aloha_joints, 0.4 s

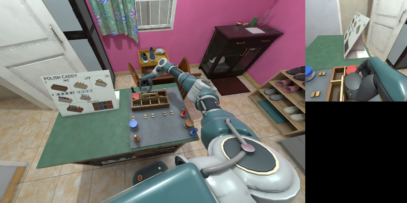R joints 58 35 -57 48 112 -76 -42, 603 -164 136, -42 36 -83, 63 78 2, 31, tips 15 15 124, 15 77 125, 6 45 63, -10 42 56, -22 42 51. Torso joints 841. Base. Head -22 55. Camera 122 -32 701, 53 -21 -82, -38 -93 0
[1.011, 0.603, -1.002, 0.831, 1.959, -1.333, -0.739, 0.33, 0.015, 0.015, 0.124, 0.015, 0.077, 0.125, 0.006, 0.045, 0.063, -0.010, 0.042, 0.056, -0.022, 0.042, 0.051, 0.841, 0.000, 0.000, 0.000, -0.385, 0.960]

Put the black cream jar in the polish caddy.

[0.976, 0.581, -0.990, 0.786, 1.950, -1.299, -0.780, 0.17, 0.016, 0.028, 0.122, 0.016, 0.064, 0.123, 0.006, 0.045, 0.063, -0.010, 0.041, 0.056, -0.022, 0.042, 0.051, 0.841, 0.000, 0.000, 0.000, -0.383, 0.960]
